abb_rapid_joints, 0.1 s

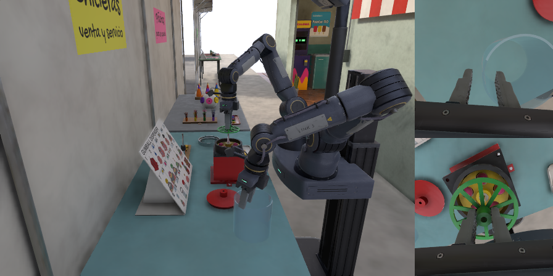R joints -4 24 31 105 -31 69 70, 388 -75 254, 0 0 -100, -36 -93 0, 20. L joints -87 -32 -103 114 -50 54 -29, 369 391 153, 17 -13 -98, -58 -81 1, 33. Torso joints 502. Base. Camera 484 1148 641, 0 -94 -34, -100 1 -2
T_ROB_R: MoveAbsJ [-4.1,24.1,31.2,105.1,-30.5,69.2,70.3], vmax, fine, tool0;
T_ROB_R: g_MoveTo 20.3;
T_ROB_L: MoveAbsJ [-87.4,-31.7,-102.9,113.8,-50.4,54.2,-29.3], vmax, fine, tool0;
T_ROB_L: g_MoveTo 32.9;
Set_torso [501.7];
Set_base [0.0,0.0,0.0];

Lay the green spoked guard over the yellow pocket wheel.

T_ROB_R: MoveAbsJ [-4.1,24.6,30.9,105.5,-30.9,68.4,70.6], vmax, fine, tool0;
T_ROB_R: g_MoveTo 0.3;
Set_base [0.1,-0.1,0.0];
